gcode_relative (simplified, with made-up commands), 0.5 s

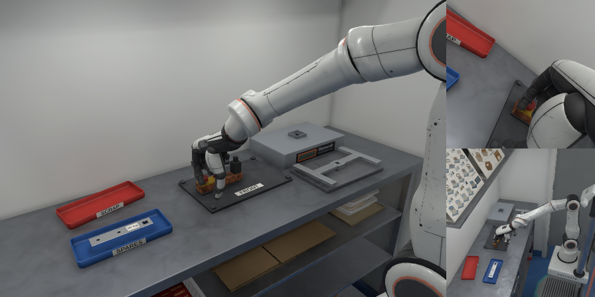R 599 153 67, 9 2 -100, 98 16 9, 37, tips 22 24 176, 23 104 177, 9 61 105, -14 57 94, -30 55 85. Base. Camera -150 450 531, 83 -38 -40, -43 -90 -3

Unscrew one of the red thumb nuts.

G91 G1 X15.0 Y-30.4 Z0.9 A0.0 B0.0 C0.0 S40.3
M100 (index) -1.7 5.3 0.4
